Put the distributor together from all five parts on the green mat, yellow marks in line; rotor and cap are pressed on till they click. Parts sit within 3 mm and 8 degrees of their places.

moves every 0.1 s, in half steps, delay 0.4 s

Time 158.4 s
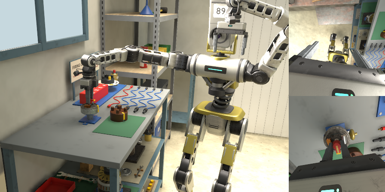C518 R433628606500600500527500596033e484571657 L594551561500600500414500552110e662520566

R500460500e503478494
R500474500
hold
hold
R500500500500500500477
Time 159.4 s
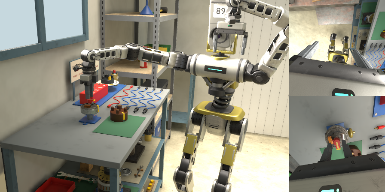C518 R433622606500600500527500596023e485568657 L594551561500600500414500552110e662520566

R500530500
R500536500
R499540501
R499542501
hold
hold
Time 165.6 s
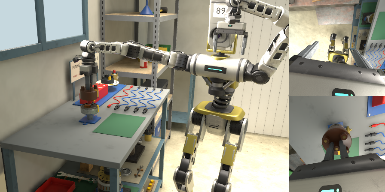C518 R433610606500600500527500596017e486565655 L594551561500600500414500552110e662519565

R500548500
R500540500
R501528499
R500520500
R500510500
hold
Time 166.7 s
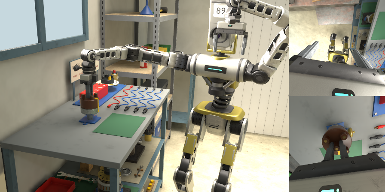C518 R433621606500600500527500596017e485569657 L594551561500600500414500552110e662519565

R499532501
R499540501e500504503
Re500508506
hold
hold
R500538500
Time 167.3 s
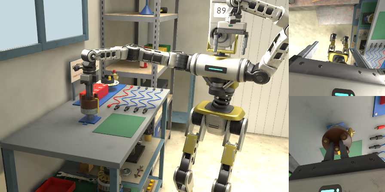C518 R433621606499600500527501596018e485570657 L595550561499600500414500552110e662519565

R500536500
R500528500
R500516500
R500506500
R500498500
R500496500
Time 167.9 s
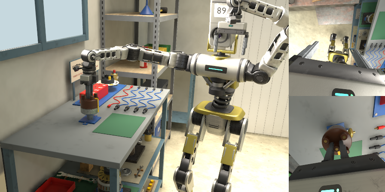C518 R433622606499600500527500596017e485569656 L595551561499600500414500552110e662519565

hold
hold
R500498500500500500500
hold
hold
hold
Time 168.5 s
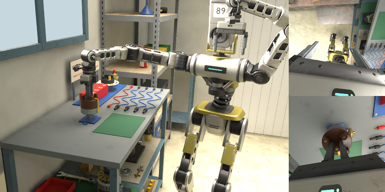C518 R433622606499600500527500596017e485569657 L594550561500600500414500552110e662519565

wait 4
R500500500500500500517
hold
hold
hold
R500496500
R500476500
R503452500500500500536
R514434503
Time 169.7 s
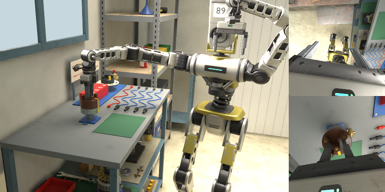C518 R433622606499600500527500596034e485569657 L594551561500600500414500552110e662519565

R525426507
R535434508
R538450508
R535468508
R528480507
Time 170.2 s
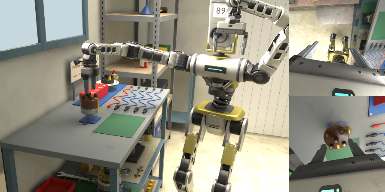C518 R435611606499600500527500596070e485566657 L594551561500600500414500552110e662519565

R517490503
R510496502
hold
hold
hold
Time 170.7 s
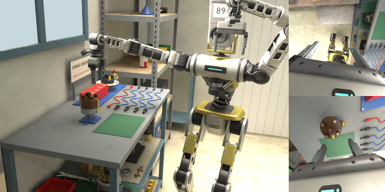C518 R444600608499600500527500596070e486562664 L594551561500600500414500552110e662519565

hold
hold
hold
hold
hold
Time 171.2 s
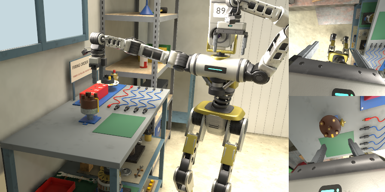C518 R444600609499600500527500596070e486562665 L594551561500600500414500552110e662519565

hold
hold
hold
hold
hold
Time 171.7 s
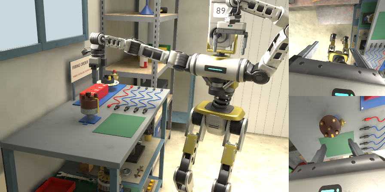C518 R444600608499600500527500596070e486562665 L594551561500600500414500552110e662519565

done
